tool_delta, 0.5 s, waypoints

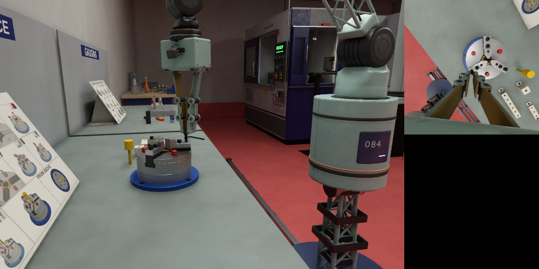R -44 151 794, 1 100 0, -84 0 55, 10. Camera 307, 0 22 98, 100 1 0

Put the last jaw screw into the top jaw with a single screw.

R500500505500500499490
